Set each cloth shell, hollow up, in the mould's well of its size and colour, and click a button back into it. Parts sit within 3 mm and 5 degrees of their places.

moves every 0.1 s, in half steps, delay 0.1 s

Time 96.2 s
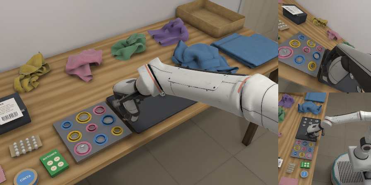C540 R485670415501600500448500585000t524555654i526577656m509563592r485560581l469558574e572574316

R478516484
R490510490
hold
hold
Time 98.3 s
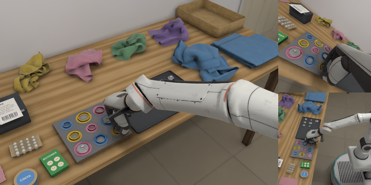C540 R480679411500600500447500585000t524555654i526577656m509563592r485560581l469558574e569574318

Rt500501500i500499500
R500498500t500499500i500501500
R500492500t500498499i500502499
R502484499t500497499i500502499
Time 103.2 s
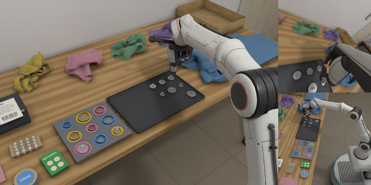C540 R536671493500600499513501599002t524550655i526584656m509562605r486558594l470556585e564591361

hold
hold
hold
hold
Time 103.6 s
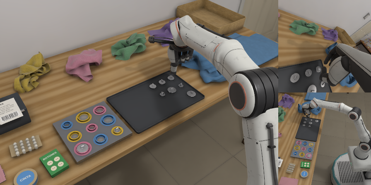C540 R536671494500600500514500599002t524550655i526584656m509562605r486558594l470556585e564591361

hold
R499498496
hold
R499496496
hold
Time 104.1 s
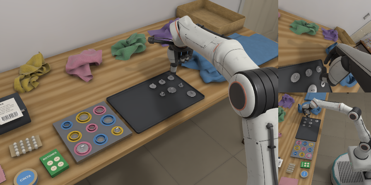C540 R536671493501600500514500599002t524550655i526584656m509562605r486558594l470556585e563590361

hold
R502514499
R503530500
R503542500
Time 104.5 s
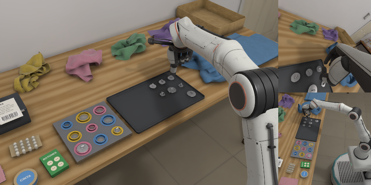C540 R536675493501600500514500599002t524550655i526584656m509562605r486558594l470556585e563591362

R501542502501500502500
R502536499
R502526499
R500512497
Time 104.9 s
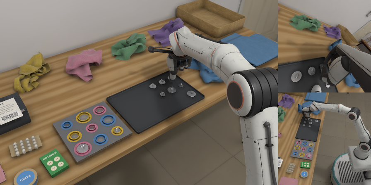C540 R536683494500600500513500599002t524550655i526584656m509562605r486558594l470556585e563592363

hold
hold
hold
Rt500503499i500495500
hold
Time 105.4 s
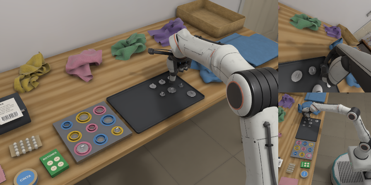C540 R536683494500600500514500599001t524550655i526584656m509562605r486558594l470556585e563592363

Rt500503500i500495500
Rt500498500i500495500
Ri500495500
Ri500495500
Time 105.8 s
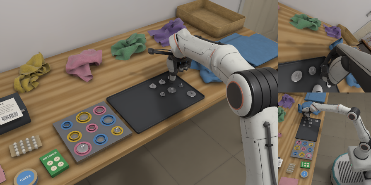C540 R536683494500600500513500599000t524551655i526577657m509562605r486558594l470556585e563592363

Rt500504499i500499499r500500499l500500499
Rt501507498i501498498m500500496r500500496l501500496
R500494497
R500484497t500503499m500500495r500500496l501501496
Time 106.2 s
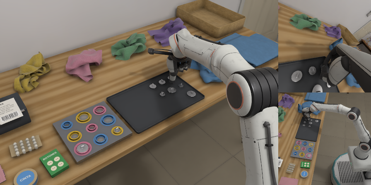C540 R536683494500600500514500599000t524553654i527576656m509562603r486558591l470556582e563592363

R502466499500498500500i500497499m500500495r500500496l501501496
R500450497500494500500r500501496
R487446482500490500500m500500496r500501496l500501497
R466454456500486500500t501503499m500500496r500501496l500501497
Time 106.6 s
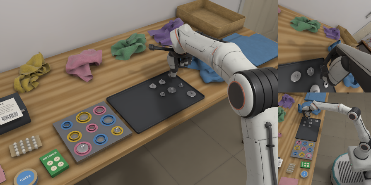C540 R536676493500600500511500599000t524553654i526576656m509562597r486558586l470557578e564590360

R448466431500484500500
R441480417500484500500m500501497r499501498l500501498
R434488412498482501500
R433492410498482501500r500502499
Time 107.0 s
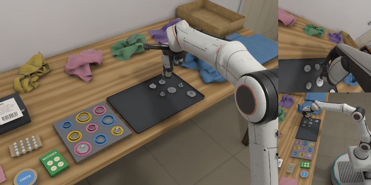C540 R524670478500600501499499600000t524553654i526576656m509563592r486559582l469559574e564583348

R432494408498484501500
R432496408497484500500
R433498410497482500500
R433498410498482501500
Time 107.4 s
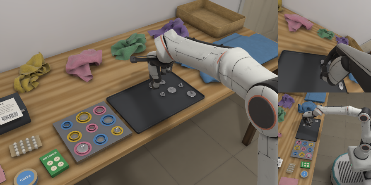C540 R510669459501600501486499599000t524553654i526576656m509563592r486560582l469559574e564578335

R432498408498482501500
R432500408497484502500
R434500412497484502500
R433500410497482500500
